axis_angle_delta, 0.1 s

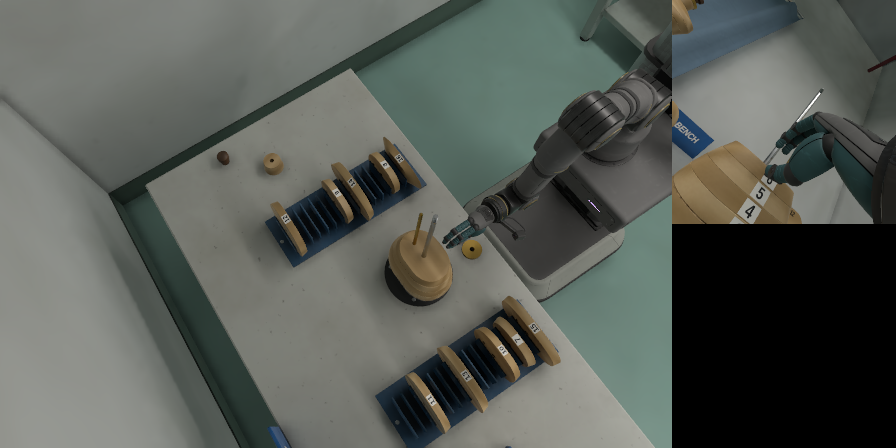R 528 11 161, 91 0 -41, 41 0 91, 26, tips 12 20 105, 18 58 105, 4 58 106. Base. Camera 896 233 1302, -15 -33 -93, -84 54 -6

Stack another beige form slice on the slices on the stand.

position: -1.1 5.4 1.2; rotation: 0.03 1.00 -0.01 9.7; gripper: 2.5; thumb: 0.0 0.1 0.0; index: 0.0 0.0 0.1; middle: 0.0 -0.1 0.0
base: 0.0 0.0 0.0
